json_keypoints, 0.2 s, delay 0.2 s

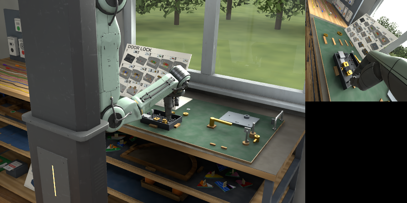R 490 -4 84, 5 4 -100, 79 61 6, 0, tips 20 40 149, 23 65 151, 8 54 75, -13 51 67. Base. Camera -800 -758 735, 78 51 -37, 55 -83 1
{"arm": {"points": [483.5, -8.6, 203.4, 481.6, -9.9, 83.0, 497.4, 2.2, 84.3], "thumb": [20.1, 40.4, 149.3], "index": [23.2, 65.0, 151.2], "middle": [8.3, 53.9, 75.2], "ring": [-13.4, 51.3, 67.0]}, "base": [0.0, 0.0, 0.000]}

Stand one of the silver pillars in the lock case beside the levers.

{"arm": {"points": [483.4, -7.7, 183.7, 481.6, -9.0, 63.3, 497.4, 3.1, 64.6], "thumb": [24.1, 56.4, 144.3], "index": [24.2, 51.0, 146.2], "ring": [-13.3, 51.3, 66.9]}}
